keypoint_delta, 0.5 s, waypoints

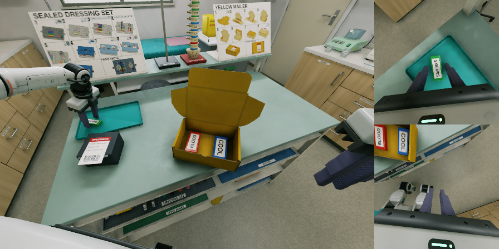R 298 284 116, 0 100 0, 98 0 -21, 22. L -471 470 486, -30 95 6, 18 0 98, 56. Base. Camera 496, 0 72 70, 100 0 0

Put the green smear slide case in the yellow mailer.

R500500500 L499504501499501496501501504
